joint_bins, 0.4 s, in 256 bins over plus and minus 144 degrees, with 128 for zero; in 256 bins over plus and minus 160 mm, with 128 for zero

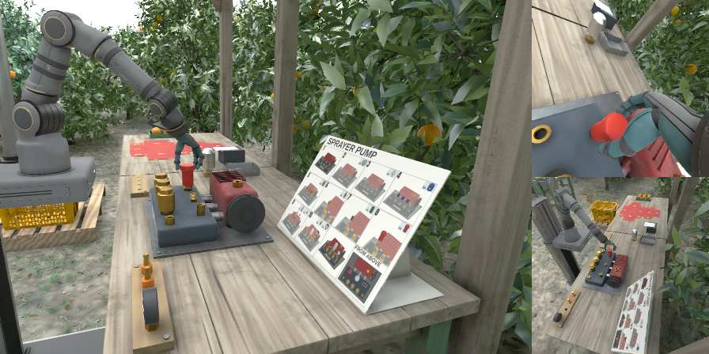R joints 34 18 13 115 36 31 -77, 465 -87 141, -11 -6 -99, 89 44 -12, 55, tips 13 5 105, 20 73 105, 5 73 105. Torso joints 588. Base. Camera 310 -1190 412, 35 90 -27, 94 -35 3

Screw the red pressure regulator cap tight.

127 140 130 110 114 154 103 173 128 128 128 128 128 128 128 128 128 127 128 128 128
